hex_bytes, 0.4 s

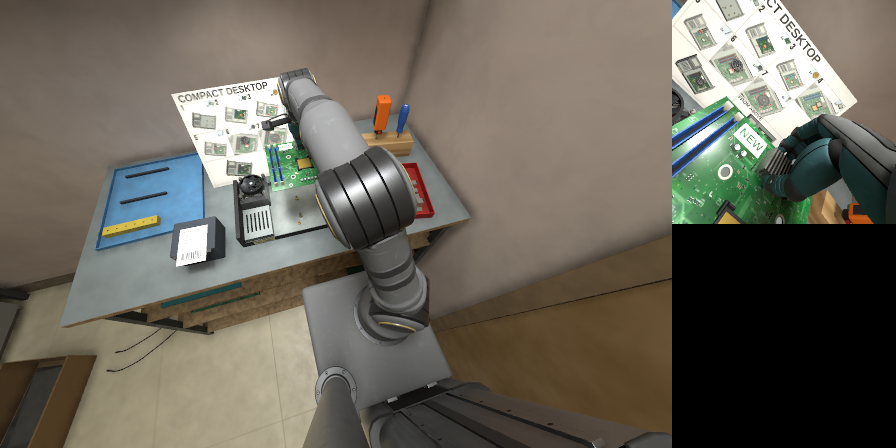R -106 433 523, 3 100 -5, -27 5 96, 22, tips 12 20 105, 18 54 105, 3 55 105. Base. Camera 647, 0 86 50, 100 0 0

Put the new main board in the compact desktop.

8058149E2800800800E8C800800800800800800800800800800804800
